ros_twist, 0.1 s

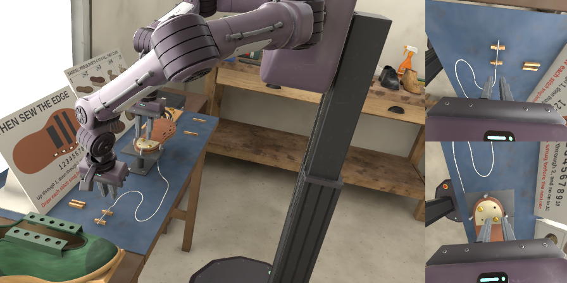R 452 77 139, 0 0 -100, 100 -1 0, 22. L 459 297 60, 0 -34 -94, 100 -1 0, 14. Base. Camera 109 1043 646, 12 -89 -44, -97 -20 14

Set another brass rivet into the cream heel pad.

right_twist: {linear: {x: 0.017, y: -0.176, z: 0.068}, angular: {x: 0.00, y: 0.00, z: 0.00}}
right_gripper: {position: 0.022}
left_twist: {linear: {x: 0.000, y: 0.000, z: 0.000}, angular: {x: 0.00, y: 0.00, z: 0.00}}
left_gripper: {position: 0.014}
cmd_vel: {linear: {x: 0.000, y: 0.000}, angular: {z: 0.00}}
